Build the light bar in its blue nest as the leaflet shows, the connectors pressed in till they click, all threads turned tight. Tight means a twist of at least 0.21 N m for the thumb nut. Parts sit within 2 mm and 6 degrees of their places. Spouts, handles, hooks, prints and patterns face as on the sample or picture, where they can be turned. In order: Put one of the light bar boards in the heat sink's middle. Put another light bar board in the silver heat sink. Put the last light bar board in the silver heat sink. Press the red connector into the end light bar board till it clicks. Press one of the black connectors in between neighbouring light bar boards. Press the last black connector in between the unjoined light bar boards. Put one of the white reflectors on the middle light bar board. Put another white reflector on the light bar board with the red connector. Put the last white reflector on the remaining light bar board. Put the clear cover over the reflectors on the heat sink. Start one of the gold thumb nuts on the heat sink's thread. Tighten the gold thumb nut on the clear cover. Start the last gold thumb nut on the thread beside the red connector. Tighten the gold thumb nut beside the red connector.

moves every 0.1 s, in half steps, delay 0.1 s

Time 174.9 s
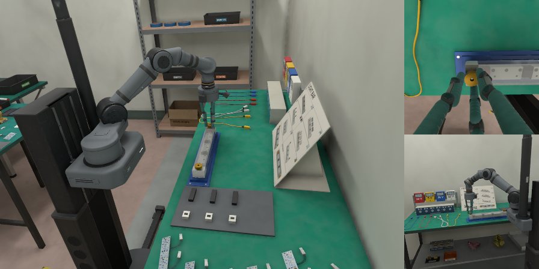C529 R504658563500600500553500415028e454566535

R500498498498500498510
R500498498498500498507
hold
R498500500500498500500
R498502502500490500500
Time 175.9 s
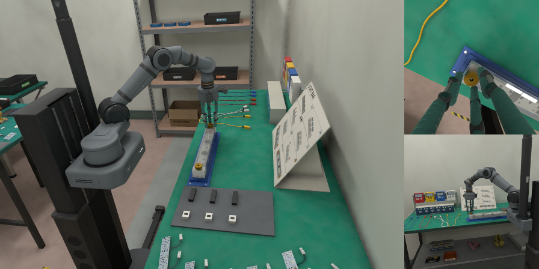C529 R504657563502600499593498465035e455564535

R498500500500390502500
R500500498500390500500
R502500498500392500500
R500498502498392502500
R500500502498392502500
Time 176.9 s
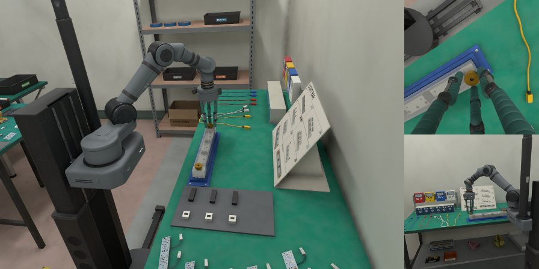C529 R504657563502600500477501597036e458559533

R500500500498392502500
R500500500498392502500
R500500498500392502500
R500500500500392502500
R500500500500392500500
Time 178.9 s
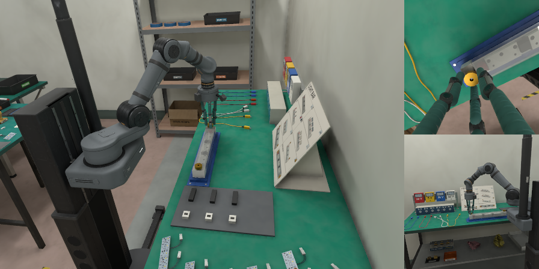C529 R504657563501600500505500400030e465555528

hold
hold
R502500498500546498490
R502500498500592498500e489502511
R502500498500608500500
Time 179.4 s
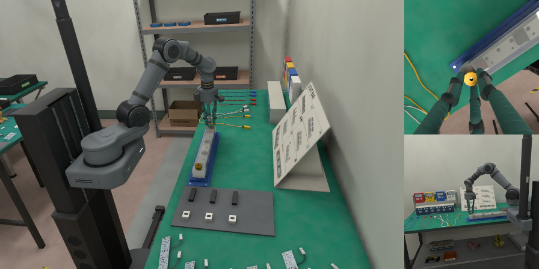C529 R504657563501600500482500402029e464555529

R502500498500610498500
R502500498500608498500
R502500498502608498500
R502500498502608498500
R502500498502608498500
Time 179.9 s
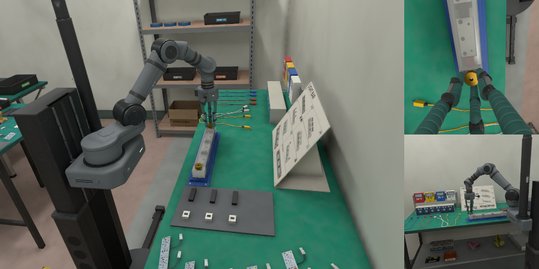C529 R504657563501600500403501475028e462556531

R502500498502608498500e487506507
R502498498500608498500
R500498498500608498500
R500498498502610498500
R500498498502608496500
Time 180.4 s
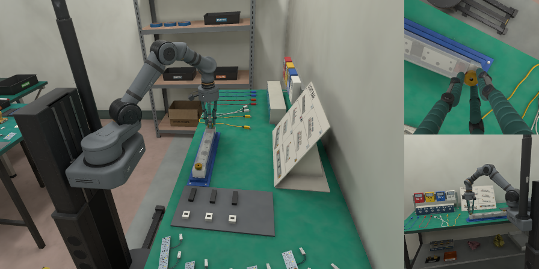C529 R504658563500600499422501562028e460558533

R500498498500608496500
R500498498500608498500
R500498498500608498500e485508505
R500498498500608498500
R500498498500608496500
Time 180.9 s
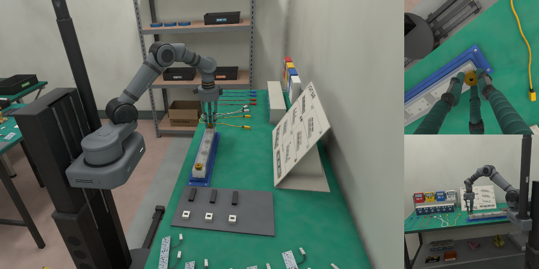C529 R504658563500600500513500599028e458559534

R500498500500606496500
R500498500500608498500
R500498500500608498500
R500498500500608496500
R500498500500608496500e485512505
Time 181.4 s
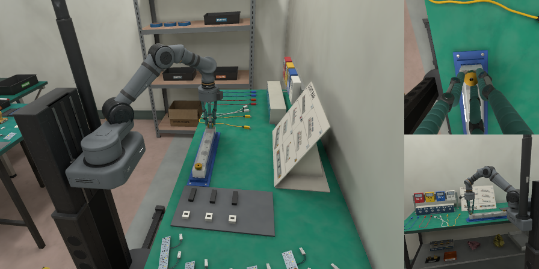C529 R504658563500600500592500540028e457562534

R500498500500608498500
R500498500500608498500
R500498500500608498500
R502498500500608498500
R502498500500600496500
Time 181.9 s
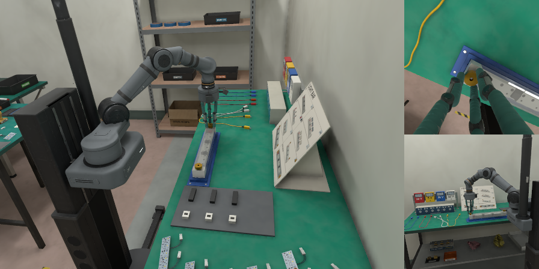C529 R504658563500600500582500442028e455564535

R502498500500562496500
R502498500500522498500
hold
hold
R502498500498502498510
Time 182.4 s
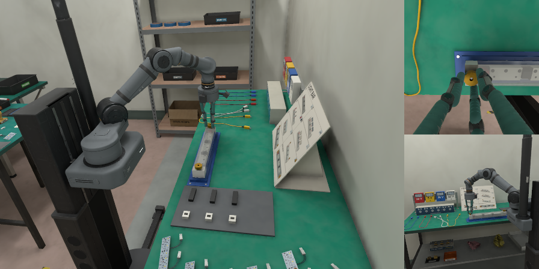C529 R504658563500600500555500416028e455565535

R502498500498502498507
hold
hold
R498500500500496500500
R498500500500476500500
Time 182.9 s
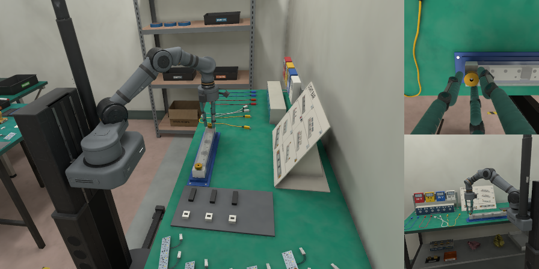C529 R504657563501600499555499416036e454565535

R500500500500456500500
R500500500500448500500
R498500500500450500500e498500500
R500500500500468500500
hold
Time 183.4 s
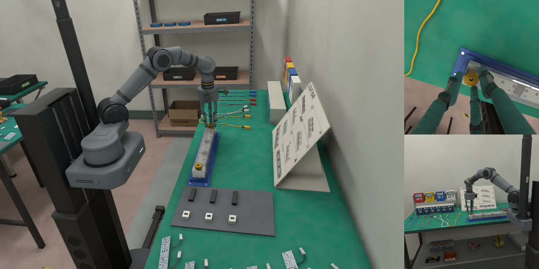C529 R504657563502600500584498445036e454565535

R500500500
R500500500500500500491
hold
hold
hold
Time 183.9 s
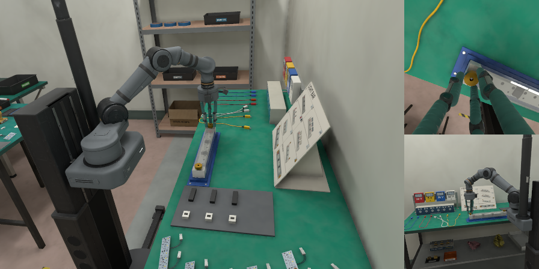C529 R504657563502600500584498446031e454565535

hold
hold
R500500498500500500507
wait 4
R500500498500540500490
R500500498500574500500
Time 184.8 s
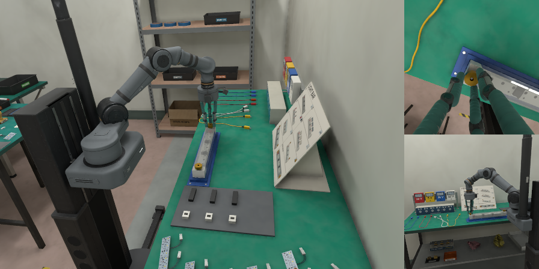C529 R504657563502600500582499443029e454565535

R500500498500558500500
hold
hold
R500500500500504500500
hold
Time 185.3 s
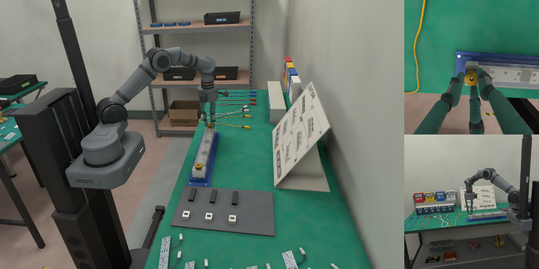C529 R504657563502600500560499420028e454565535

hold
R500500500500502500511
hold
hold
hold
hold
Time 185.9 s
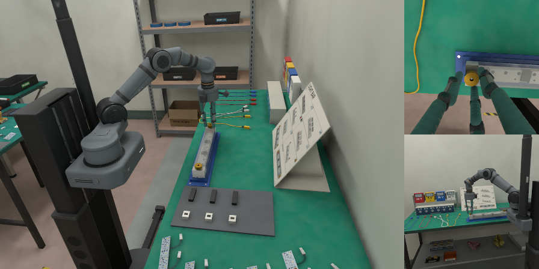C529 R504657563502600500559499419040e454565535

hold
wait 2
R500486500500500500540
R500468500
R500448500
R500434498
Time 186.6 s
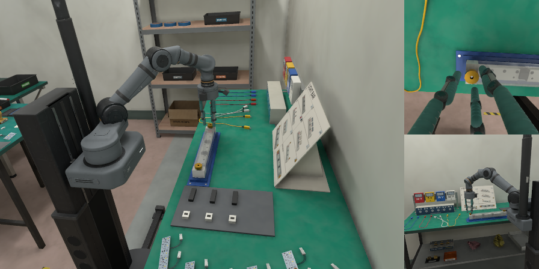C529 R504653563502600500559499419051e453563534

R500428498
R500432500
R500446502
R500460500
R500480500
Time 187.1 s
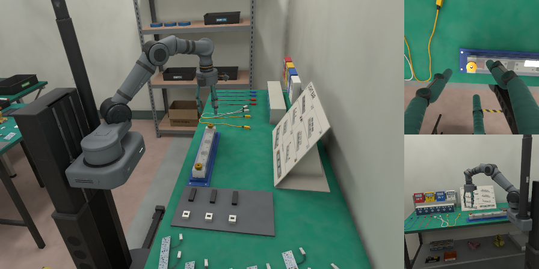C529 R504636563502600500559499419080e452557532

hold
hold
hold
hold
hold
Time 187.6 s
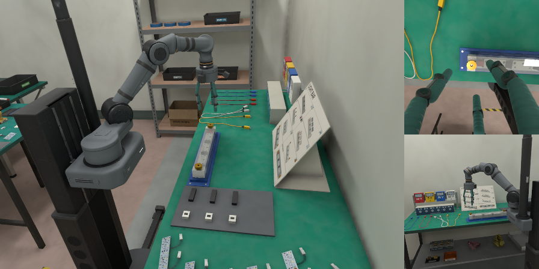C529 R504634563502600500559499419080e452557532

hold
hold
hold
hold
hold
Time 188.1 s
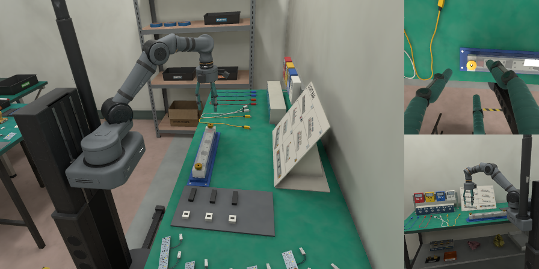C529 R504634563502600500559499419080e452557532

done
